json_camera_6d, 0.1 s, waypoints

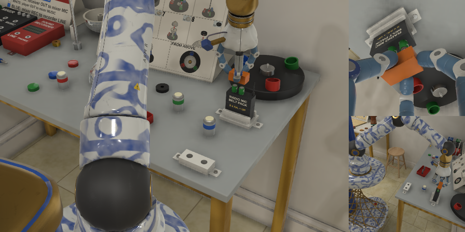R 158 -112 1140, 3 71 70, 6 -70 71, 26, tips 0 -21 146, 18 11 145, -19 11 146. Base. Camera 1507, -1 -81 -59
{"arm": {"position": [0.158, -0.112, 1.140], "rotation": [-0.998, -0.016, 0.063, 0.056, -0.701, 0.711], "gripper": 0.026, "thumb": [0.000, -0.021, 0.146], "index": [0.018, 0.011, 0.145], "middle": [-0.019, 0.011, 0.146]}, "base": [0.000, 0.000, 0.000]}

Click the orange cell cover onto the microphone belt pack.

{"arm": {"position": [0.157, -0.112, 1.141], "rotation": [-0.998, -0.015, 0.064, 0.056, -0.706, 0.706], "gripper": 0.012, "thumb": [0.000, -0.011, 0.142], "index": [0.007, 0.004, 0.140], "middle": [-0.008, 0.002, 0.140]}, "base": [0.000, 0.000, 0.000]}
